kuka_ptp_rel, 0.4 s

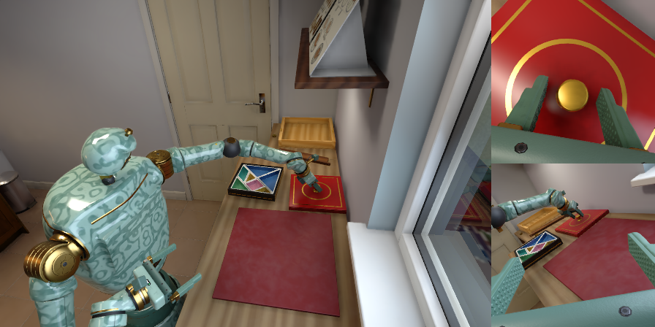R joints 22 31 0 144 -116 71 -23, 398 -102 258, 40 91 -7, 89 -41 -20, 110. L joints 95 54 -101 49 -120 56 26, 661 602 52, 47 33 -82, 59 -81 1, 52. Torso joints 286. Base. Camera 778 -472 903, -34 76 -56, 93 36 -7

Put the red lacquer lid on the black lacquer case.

L: PTP_REL {A1 -0.79, A2 -0.14, A3 0.14, A4 -0.31, A5 0.16, A6 -0.78, A7 0.35}
